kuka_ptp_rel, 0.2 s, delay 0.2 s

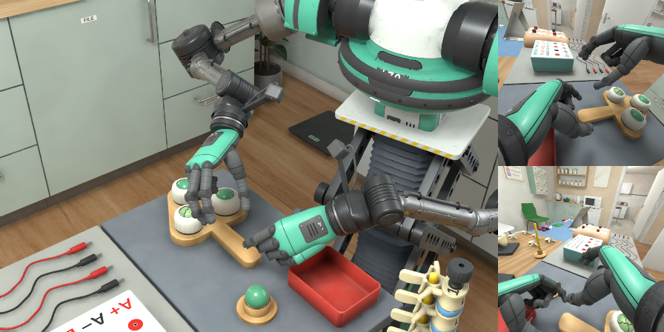R joints 40 56 -43 130 24 -55 83, 518 -95 145, 31 52 -80, 95 -16 27, 73, tips 15 3 124, 23 91 126, 6 91 125, -10 40 66, -21 39 60. L joints 21 16 -28 114 43 -61 38, 467 -54 74, -14 -73 -67, -97 23 -4, 38, tips 15 -10 124, 15 -82 126, 6 -44 74, -10 -40 66, -21 -39 60. Torso joints 226. Base. Camera 1106 372 767, -66 -48 -58, -59 81 1

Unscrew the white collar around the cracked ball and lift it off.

R: PTP_REL {A1 3.37, A2 2.25, A3 -2.36, A4 -0.81, A5 4.86, A6 -3.08, A7 -6.66}
L: PTP_REL {A1 1.12, A2 -0.73, A3 -0.82, A4 -1.42, A5 -0.25, A6 -0.59, A7 -0.22}
L: GRIP(37.7)
